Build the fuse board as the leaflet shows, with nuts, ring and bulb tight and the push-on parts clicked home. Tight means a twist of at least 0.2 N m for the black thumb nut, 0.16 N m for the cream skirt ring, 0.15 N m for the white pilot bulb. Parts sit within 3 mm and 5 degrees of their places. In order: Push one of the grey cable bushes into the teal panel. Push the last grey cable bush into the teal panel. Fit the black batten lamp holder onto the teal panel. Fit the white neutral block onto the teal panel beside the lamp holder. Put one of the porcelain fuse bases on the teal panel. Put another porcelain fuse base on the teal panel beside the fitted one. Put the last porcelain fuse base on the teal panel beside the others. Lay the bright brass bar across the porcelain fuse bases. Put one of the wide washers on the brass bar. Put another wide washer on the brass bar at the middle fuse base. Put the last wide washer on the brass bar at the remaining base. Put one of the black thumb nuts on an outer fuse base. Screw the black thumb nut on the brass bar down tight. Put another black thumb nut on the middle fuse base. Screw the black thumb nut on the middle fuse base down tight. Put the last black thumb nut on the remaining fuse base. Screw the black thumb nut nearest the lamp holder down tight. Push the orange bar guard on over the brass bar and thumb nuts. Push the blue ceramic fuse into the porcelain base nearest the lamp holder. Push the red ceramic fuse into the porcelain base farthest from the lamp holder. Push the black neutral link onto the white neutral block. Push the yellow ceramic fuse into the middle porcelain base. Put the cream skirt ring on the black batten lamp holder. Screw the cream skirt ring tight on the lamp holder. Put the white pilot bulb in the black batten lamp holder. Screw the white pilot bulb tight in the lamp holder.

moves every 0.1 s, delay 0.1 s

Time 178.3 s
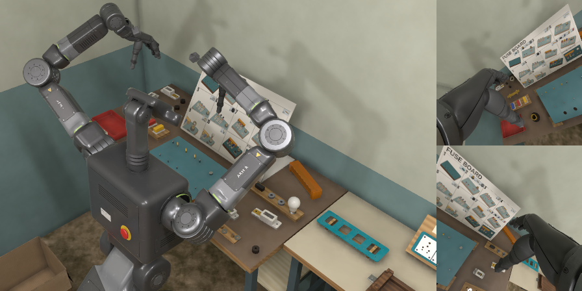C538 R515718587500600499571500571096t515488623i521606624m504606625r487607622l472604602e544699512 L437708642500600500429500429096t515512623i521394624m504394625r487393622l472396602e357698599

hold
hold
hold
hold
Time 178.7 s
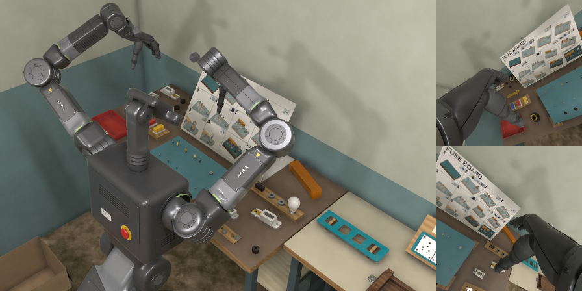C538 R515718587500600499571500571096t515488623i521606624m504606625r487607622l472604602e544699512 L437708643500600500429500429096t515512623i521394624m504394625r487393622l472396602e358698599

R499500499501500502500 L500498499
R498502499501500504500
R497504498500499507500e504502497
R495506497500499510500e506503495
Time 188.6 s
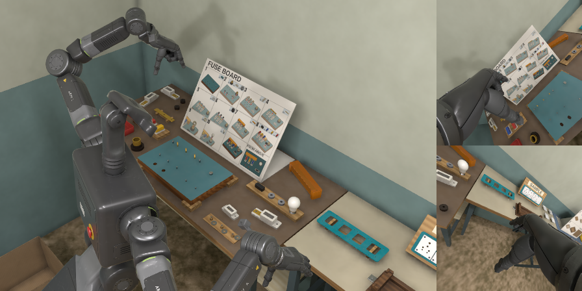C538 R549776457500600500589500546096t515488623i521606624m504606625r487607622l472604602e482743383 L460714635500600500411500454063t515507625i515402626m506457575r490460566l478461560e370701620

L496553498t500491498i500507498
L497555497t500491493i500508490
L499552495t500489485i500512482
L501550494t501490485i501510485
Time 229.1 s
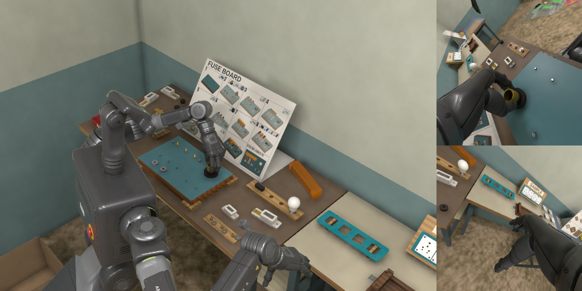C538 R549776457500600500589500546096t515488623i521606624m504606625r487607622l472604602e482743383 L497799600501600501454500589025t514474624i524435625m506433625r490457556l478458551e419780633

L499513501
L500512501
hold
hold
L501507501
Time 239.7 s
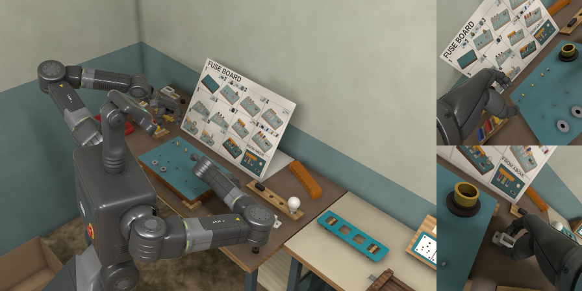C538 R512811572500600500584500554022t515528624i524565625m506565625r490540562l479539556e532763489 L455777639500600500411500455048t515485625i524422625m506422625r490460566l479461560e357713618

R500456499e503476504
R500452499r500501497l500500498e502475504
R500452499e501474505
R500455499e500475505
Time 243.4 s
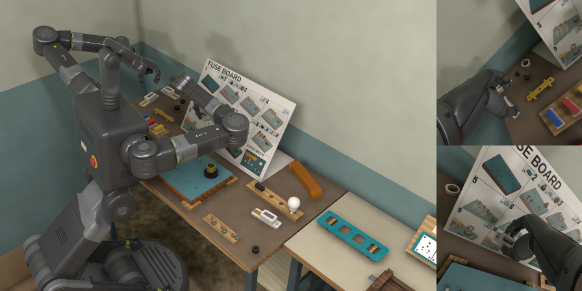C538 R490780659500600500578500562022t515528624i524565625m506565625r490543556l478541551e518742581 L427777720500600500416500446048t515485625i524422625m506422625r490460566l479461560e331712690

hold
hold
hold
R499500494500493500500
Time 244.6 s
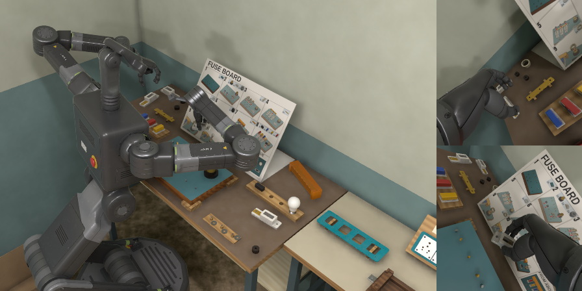C538 R487782643500600500519500598022t515528624i524565625m506565625r490543556l478541551e526748554 L427777720500600500416500446048t515485625i524422625m506422625r490460566l479461560e331712691

R496503467500461500500
R496503468500461501500
R496503468499461501500
R495503468499460501500
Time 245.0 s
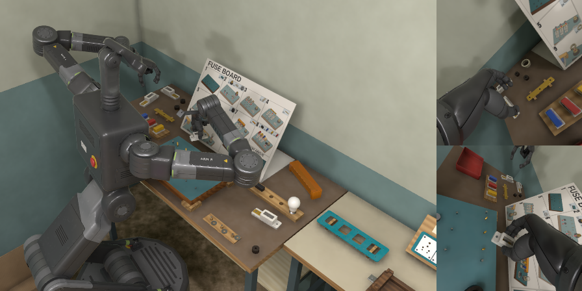C538 R485783629501600500464500593022t515528624i524565625m506565625r490543556l478541551e527752538 L427777720500600500416500446048t515485625i524422625m506422625r490460566l479461560e331712691

R495504467500460501500t504526491i497486495m500488495
R496504467500461501500
R496503467499461501500
R495503468499460500500e500504504
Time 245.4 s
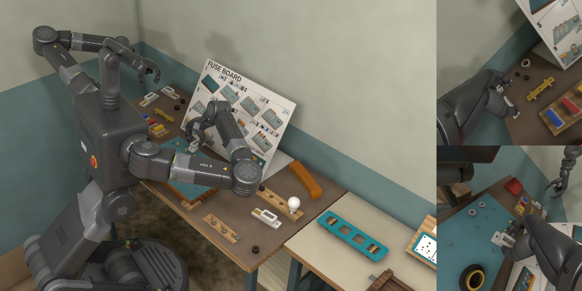C538 R483785616500600501420500560022t516527624i523565625m506565625r490543556l478541551e526756532 L427777720500600500416500446048t515485625i524422625m506422625r490460566l479461560e331712691

R495503468499460500500e500503506
R496503467499460500500e500503508
R496503467498460500500e501504508
R495504467498461500500e501503510
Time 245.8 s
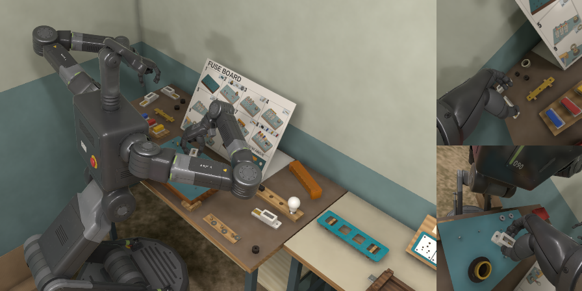C538 R481786605500600501401500515022t517527624i523565625m506564625r490543556l478541551e525758533 L427777720500600500416500446048t515485625i524422625m506422625r490460566l479461560e331712690

R495504468499461500500
R496507469499462500500t501526491m499489496e501498507
R496511471499465499500e502488504
R498518478499474499500e501488503
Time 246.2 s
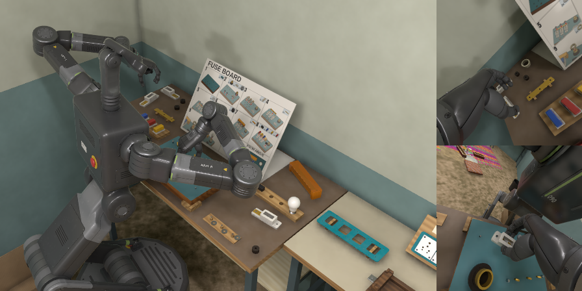C538 R478789591499600501411500455022t516527624i523565625m506564625r490543556l478541551e526759536 L427777720500600500416500446048t515485625i524422625m506422625r490460566l479461560e331713690

R499523486499484500500
R500522493499492500500
R500518497
R500510499
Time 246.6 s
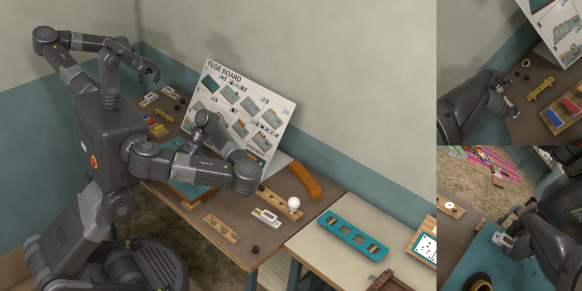C538 R477797584500600500426500433022t515528624i523565625m505565625r490543556l478541551e526758536 L427777720500600500416500446048t515485625i524422625m506422625r490460566l479461560e331713690

hold
hold
R501499499
hold
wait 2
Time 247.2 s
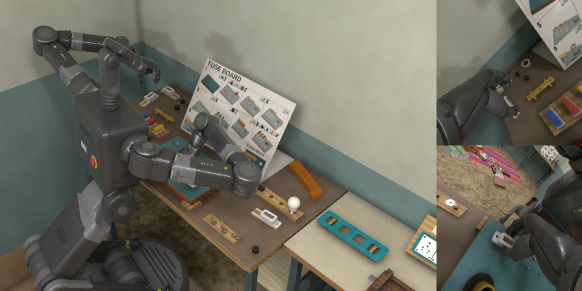C538 R477800584500600500426500432022t515528624i523565625m505565625r490543556l478541551e525760536 L427777720500600500416500446048t515485625i524422625m506422625r490460566l479461560e331713690

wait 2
R501501499i499487496e500496501
R502502499500499500500e501494500
R503504499500498500500e501493500
R503505499500498501500e501494500
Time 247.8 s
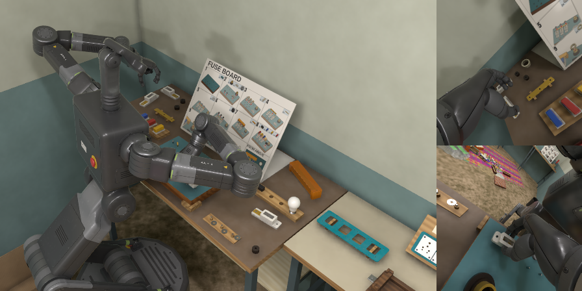C538 R477801584500600500427500432022t515528624i523565625m505565625r490543556l478541551e526758536 L427777720500600500416500446048t515485625i524422625m506422625r490460566l479461560e331713690

R502505500500498500500e501496500
R501505500
R500505499
R500505499
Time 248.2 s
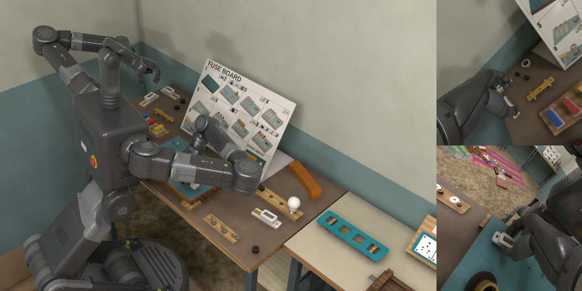C538 R478803584501600500428500430022t515528624i523565625m505565625r490543556l478541551e526757536 L427777720500600500416500446048t515485625i524422625m506422625r490460566l479461560e331712691

R501505499t501525491
R501505499
R501505499
hold
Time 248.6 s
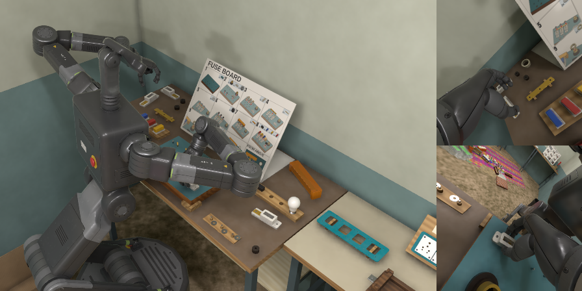C538 R478805584500600500428500430022t515527624i523565625m505565625r490543556l478541551e526758536 L427777720500600500416500446048t515485625i524422625m506422625r490460566l479461560e331712691

hold
R501500499
R501497499
R500497499
hold
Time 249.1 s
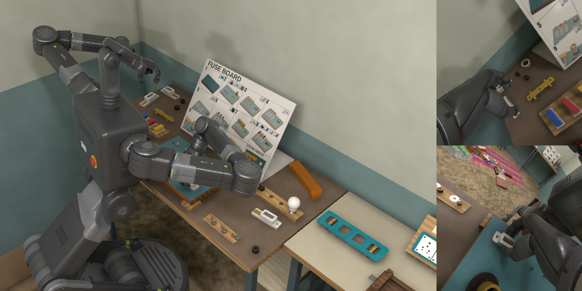C538 R478805584500600500428500430022t515527624i523565625m505565625r490543556l478541551e526758536 L427777720500600500416500446048t515485625i524422625m506422625r490460566l479461560e331712691

hold
R500499499
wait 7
R500498499500501500500t500518494i499491497m500492497
Rt500505499i500497499m500498499
R501498500t500499500i500501500m500501500
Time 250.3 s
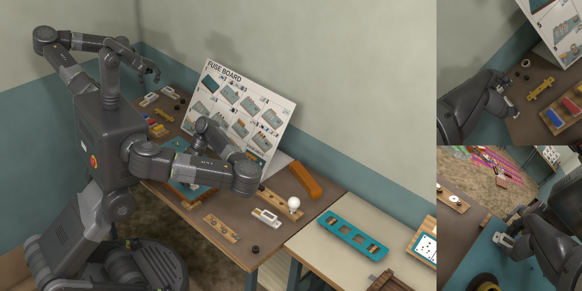C538 R478804584500600499428500431023t515527624i523565625m506565625r490543556l478541551e526758536 L427777720500600500416500446048t515485625i524422625m506422625r490460566l479461560e331712691

R501498500501499500500t500499500i500502500m500501500
Rt500499500i500502500m500502500
Rt500498500i500502500m500502500
R500499499t500494500i500505500m500506500r500499502l500499501
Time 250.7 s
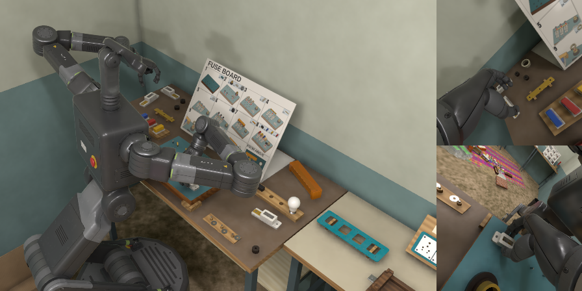C538 R478804584500600500428500430028t515525624i523568625m506567625r490543556l478541551e526758536 L427777720500600500416500446048t515485625i524422625m506422625r490460566l479461560e331712691

Rt500494500i500506500m500506500r500498504
Rr500499503l501498505
Rm501502500r500499506l501499504 Li500499500m500499500
R501493499 L502500503501503500500t500506500i500494500m500494500
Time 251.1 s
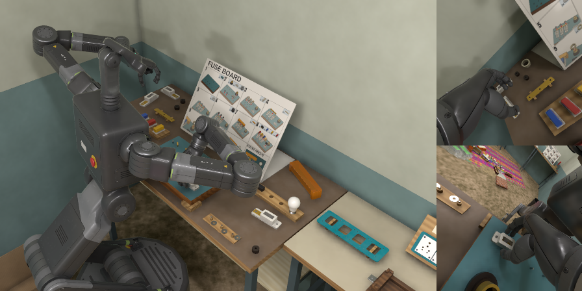C538 R478804584500600500428500430039t515519624i523574625m506574625r490541560l478540554e526758536 L427777720500600500416500446048t515485625i524422625m506422625r490460566l479461560e331712691

R501482499r500499505l500500502 L504503508501508499500t500511500i500488500m500488500
R503475498500504500500r500500502 L506507516502516498500t500511500m500489500
R507473496500510500500r500500502l500500502 L508510524504523497500
R514476492500520500500 L511512531506529497500
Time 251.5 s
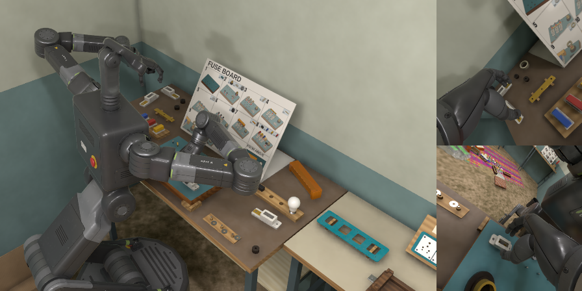C538 R478798584500600500427501432040t515519624i523574625m507574625r490540565l478539557e526755535 L428778724502600501410502456068t515495625i524411626m506411625r490460566l479461560e331716693

R520482488500531501500l500500502 L512515536507533497500
R524488485500537501500t500501500e487489443 L513516538508536498500
R526491483500540500500l501500501e481489442 L514516538509537498500
R526493484500541500500e477491445 L514517539510537499500
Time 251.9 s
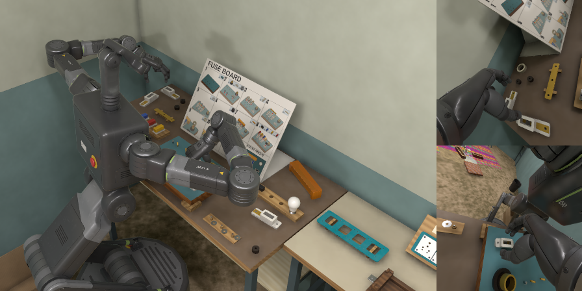C538 R487790579500600500404500471040t515519624i523574625m507574625r490540566l478539559e523750518 L434785741508599508401508507073t515497625i524410625m506409625r490460566l479461560e337733703

R526493484500541500500 L513516539510536499500
R526493484500540500500 L512518537510535500500
R526493483500540500500 L511520535510532501500e557533518
R525494484500540500500 L509522526509525501500
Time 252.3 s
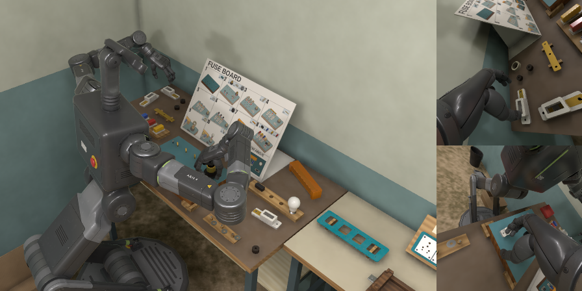C538 R497787572500600500404500529040t515519624i523574625m507574625r490540566l479539559e512747496 L440793756516598514417506555073t515497625i524410625m506409625r490460566l479461560e355754714

R526493483500541500500 L506523517507517501500
R525493483500540500500 L502523509504508501500
R525493483500540500500 L500519504502503501500
R525493484500541500500 L499512501
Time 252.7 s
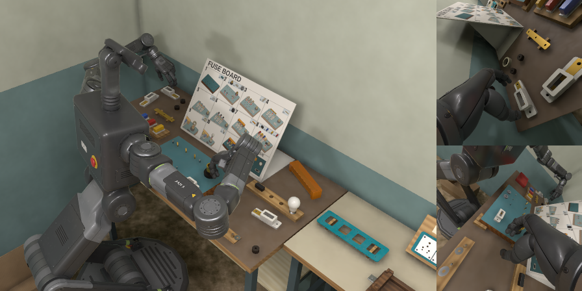C538 R508785566499600500436500577040t515520624i523574625m507574625r490540566l479539559e498744481 L442803763519597517430501572073t515497625i524410625m506409625r490460566l479461560e370761717

R525493484500541499500
R525493484500540499500
R525493484500540499500 L500499500
R525493485500540500500e477498488
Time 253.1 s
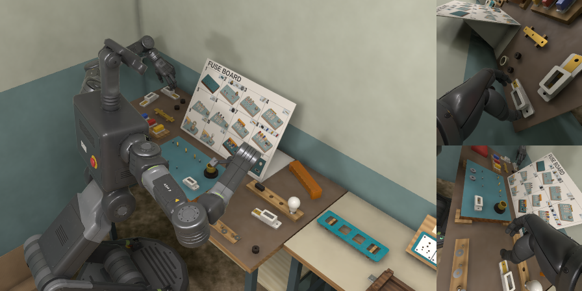C538 R518782559500600500489500599039t515520624i523574625m507574625r490540566l479539559e485742472 L442805763519597518431500572073t515497625i524410625m506409625r490460566l479461560e371762716

R526493485500541500500e481500491
R526493485500541500500
R525493484500541500500
R524493485500538500500
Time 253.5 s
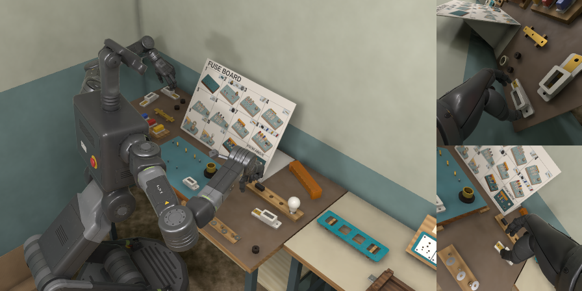C538 R529779553499600500546500589039t515520624i523574625m507574625r490540566l479539559e476741468 L442805763519597518431500572073t515497625i524410625m506409625r490460566l479461560e371762716

R522494487500535500500
R518495490500528499500
R512496493499520499500
R507498496499511500500
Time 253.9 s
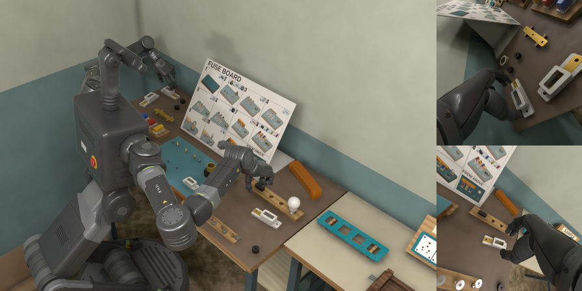C538 R537777548500600500580500560039t515520624i523574625m507574625r490540566l479539559e475740468 L442805763519597518431500572073t515497625i524410625m506409625r490460566l479461560e371762716

hold
R501500500500501500500
hold
hold
hold
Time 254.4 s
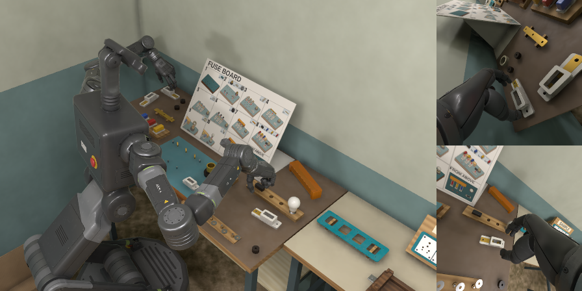C538 R538777547500600500584500554039t515520624i523574625m507574625r490540566l479539559e476740468 L442805763519597518431500572073t515497625i524410625m506409625r490460566l479461560e371762716

hold
L500499500
R499500500
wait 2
L500501500
L500509501
L500517501
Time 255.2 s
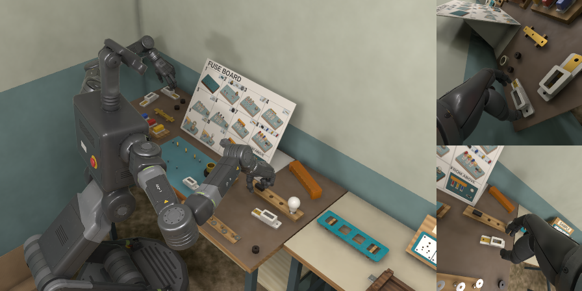C538 R538777547500600500584500554039t515520624i523574625m507574625r490540566l479539559e476740468 L442805763519597518431500572073t515497625i524410625m506409625r490460566l479461560e371762716

L501519502
L501516503t500498500i500503500m500503500
L501509502t500496500i500505500m500505500
L501503500501501501500t500496500m500505500
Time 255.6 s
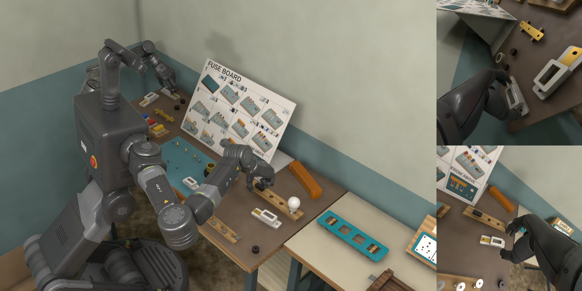C538 R538777547500600500584500554039t515520624i523574625m507574625r490540566l479539559e476740468 L442812764519597517431500572072t515497625i524411625m506410625r490460566l479461560e373764716

L500500500501500500500t500496500i500505500m500505500
L500499500500499500500t500496500i500505500m500505500
Lt500496500i500505500m500505500
Lt500496500i500499500m500505500
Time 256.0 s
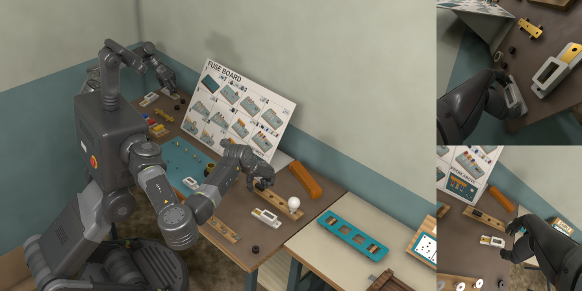C538 R538777547500600500584500554039t515520624i523574625m507574625r490540566l479539559e476740468 L443813764519597518431500572061t515492625i524417625m506416625r490460566l479461560e373765716

Lt500496500m500505500
Lt500496500m501500500
Li499503500m500502500
Lt500487498i499508499m500507498r500500498l500500498
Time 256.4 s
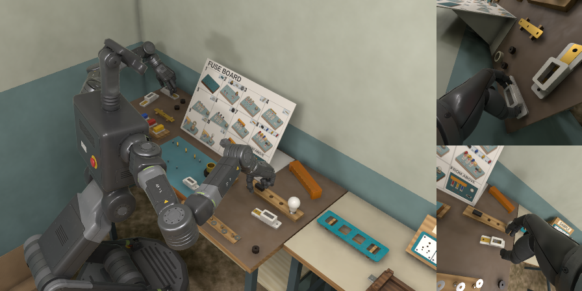C538 R538777547500600500584500554039t515520624i523574625m507574625r490540566l479539559e476740468 L443813764518597518430500572056t515489625i524416625m506420626r490460566l479461560e373765716

Lt501478497i499512499m499512497r500500497
L500493499t501475496i499511499m499514497r500500497l501500497
L499483498t501474495i499513498m500516496r500500497
L494473496m500516496r500500497l501499497
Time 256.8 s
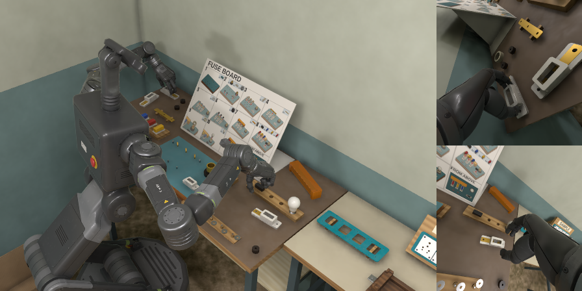C538 R538777547500600500584500554039t515520624i523574625m507574625r490540566l479539559e476740468 L442813764518597518430500572051t516486624i523420625m506421625r490460563l479461557e373765716

L487468491r500500497
L479472486t501473494r500500497l500500498
L474481482r500499497l500500498
L476490483
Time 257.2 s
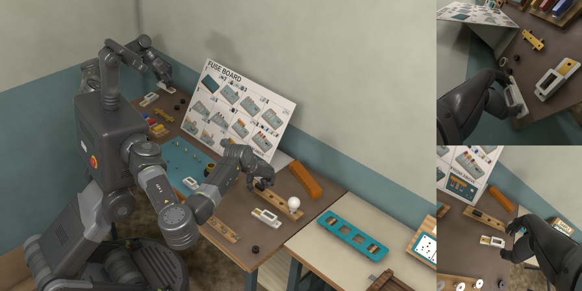C538 R538777547500600500584500554039t515520624i523574625m507574625r490540566l479539559e476740468 L438802761518597518430500572050t515486624i523421625m506421625r490460560l479460554e365760716

L484495488
L492498494r500499498l500499498
hold
hold
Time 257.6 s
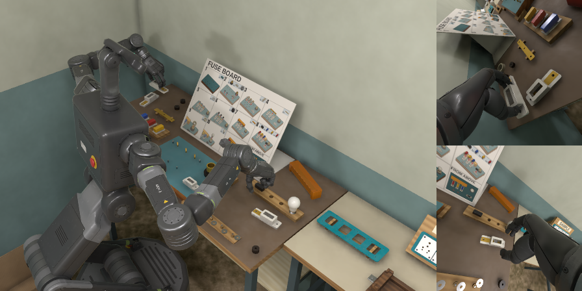C538 R538777547500600500584500554039t515520624i523574625m507574625r490540566l479539559e476740468 L430799756518597518430500572050t515486624i523421625m506421625r490459557l479460552e354755713

L500499499r499499499l500499499
L500499499
B499500501
B492496508
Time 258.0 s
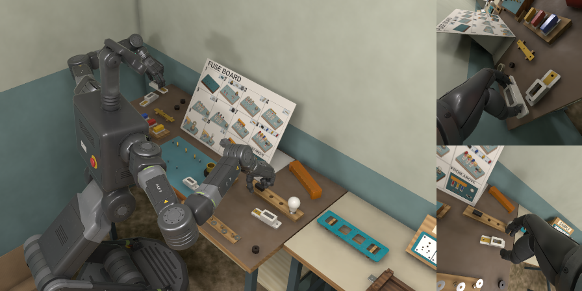C538 R538777547500600500584500554039t515520624i523574625m507574625r490540566l479539559e476740468 L430799756518597518430500572050t515486624i523421625m506421625r490458556l478458551e354754713

B479488519
B466481531
B458477538
B457476539
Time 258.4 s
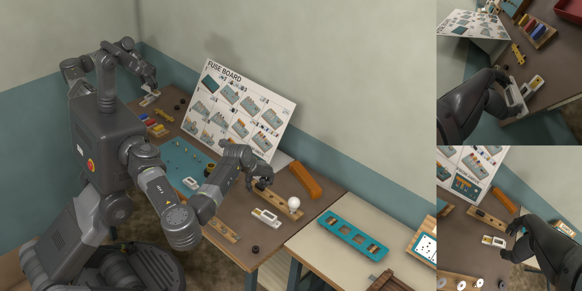C538 R536777547499600499581501559039t515520624i523574625m507574625r490540566l479539559e477740463 L417800750517597518427500568050t515486624i523421625m506421625r490458556l478458551e343754701

B462479534
B474486524
B489494511
hold
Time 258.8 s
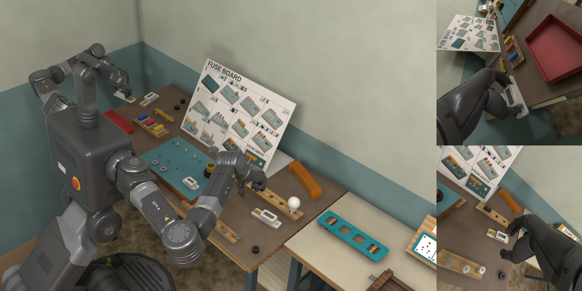C538 R530777542500600500575500566039t515520624i523574625m507574625r490540566l479539559e482740455 L392798732516596521420500561050t515486624i523421625m506421625r490458556l478458551e323755678

hold
hold
hold
hold
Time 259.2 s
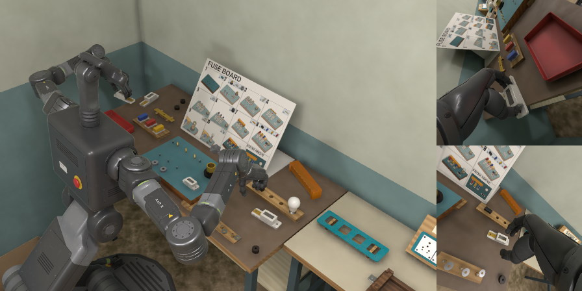C538 R531777544499600499574501567039t515520624i523574625m507574625r490540566l479539559e482740455 L391800733515597520420500560050t515486624i523421625m506421625r490458556l478458551e323755678

hold
hold
hold
L506498492499497500500
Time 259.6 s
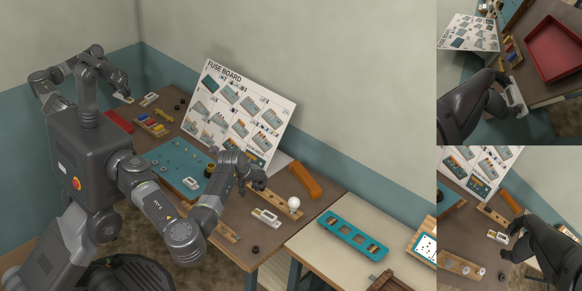C538 R530777543500600500574500567039t515520624i523574625m507574625r490540566l479539559e482740455 L390799732515597521420500560050t515486624i523421625m506421625r490458556l478458551e322754678

L513495481499492500500
L520493469499487501500
L526492460498484501500
L531491453497482500500
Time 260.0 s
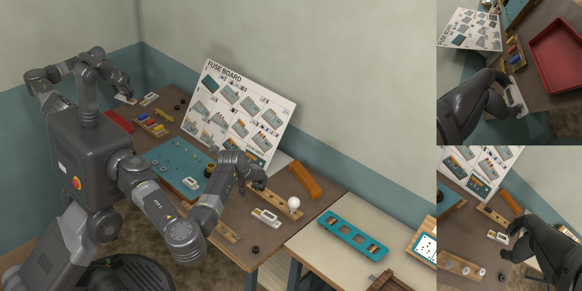C538 R530777543500600500574500567039t515520624i523574625m507574625r490540566l479539559e482740455 L395798726512597521414500551050t515486624i523421625m506421625r490458556l478458551e318750675

L532491451497481500500
L533491451498480500500
L533491451498480500500
L533491450498480500500
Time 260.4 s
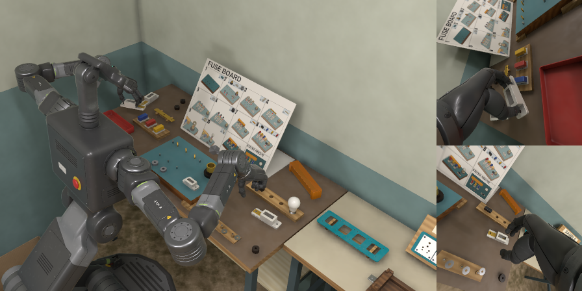C538 R530777543500600500574500567039t515520624i523574625m507574625r490540566l479539559e482740455 L407795706505598520404500527050t515486624i523421625m506421625r490458556l478458551e313743672

L533492450499479500500
L534492451499479500500
L534491452499479500500
L533491453500479500500e560548524
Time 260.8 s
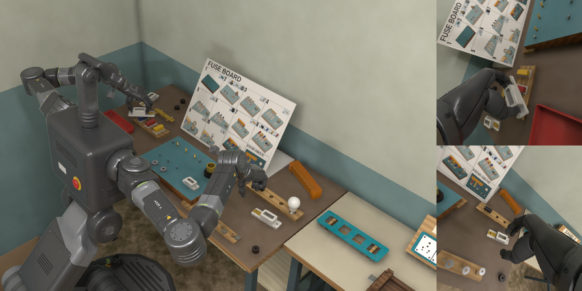C538 R530777543500600500574500567039t515520624i523574625m507574625r490540566l479539559e482740455 L418793687500598520400499502050t515486624i523421625m506421625r490458556l478458551e319751676

L533491452501479501500e578544524
L533491452501479501500
L533491452501480501500e601522512
L530492456501482501500e594501506
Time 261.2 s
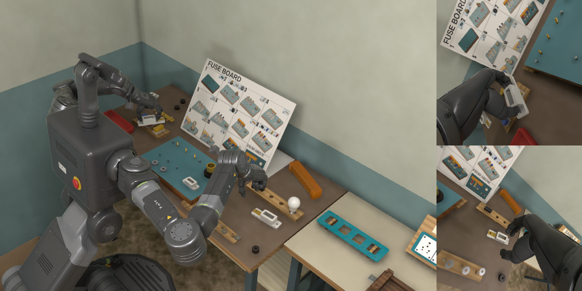C538 R530777543500600500574500567039t515520624i523574625m507574625r490540566l479539559e482740455 L433789665493598519405499470050t515486624i523421625m506421625r490458556l478458551e349770684

L526493460501484501500e582478503
L525495462501484502500e573450502
L526498460502483502500e573430495
L524503463502484501500e567435483
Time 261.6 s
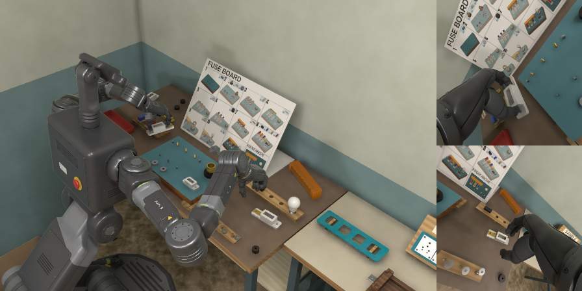C538 R531777543500600500574501567039t515520624i523574625m507574625r490540566l479539559e482740455 L444786647487597519415499448050t515486624i523421625m506421625r490458556l478458551e384762686

L518511472502488500500e549461481
L510518483501492500500e529483487
L503520494e513492493
L500516499e504493498
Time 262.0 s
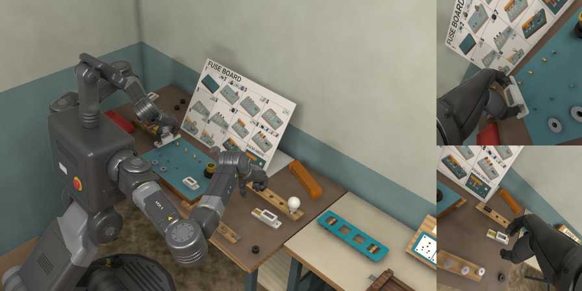C538 R531777542499600500574501567039t515520624i523574625m507574625r490540566l479539559e482740455 L452790635483597520425500434050t515486624i523421625m506421625r490458556l478458551e405744679

L499508500t502473495i500512499r500499500e501496499
Le500498500
hold
hold
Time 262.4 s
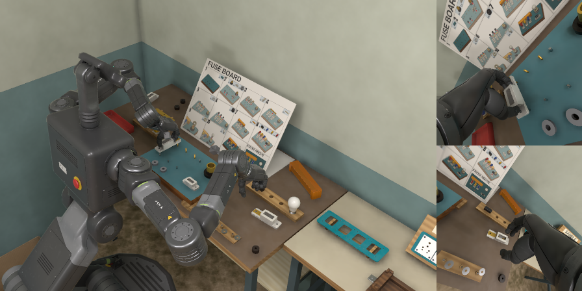C538 R530777543500600500574500567039t515520624i523574625m507574625r490540566l479539559e482739455 L452795634483597519426500433050t515487624i524421625m506421625r490457556l478458551e406742679

L499499501
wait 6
L499499501
L498499501
hold
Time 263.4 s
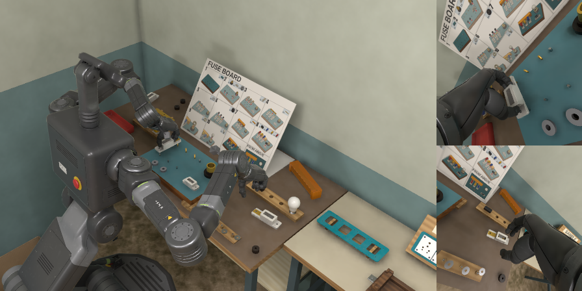C538 R531777543500600500574500567039t515520624i523574625m507574625r490540566l479539559e482739455 L452795634483597519426500433050t516487624i524421625m507421625r490457556l478458551e406742679

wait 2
L500500500
L500502500e502496499
L501503500e503493498
L501504500e503492498
